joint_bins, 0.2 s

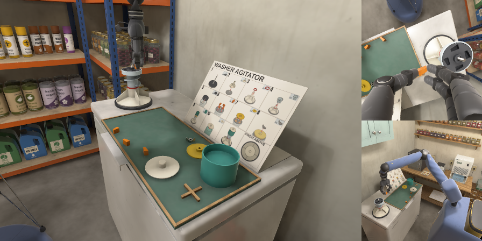R joints 130 13 -120 90 -70 38 96, 795 2 240, -1 1 -100, 37 93 0, 15, tips 0 -19 177, 15 21 178, -15 16 177. Torso joints 576. Base. Camera 462 -924 453, 47 76 -46, 86 -51 4

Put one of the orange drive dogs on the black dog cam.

129 111 125 107 128 139 125 1 128 128 128 128 128 128 128 128 128 128 128 128 128
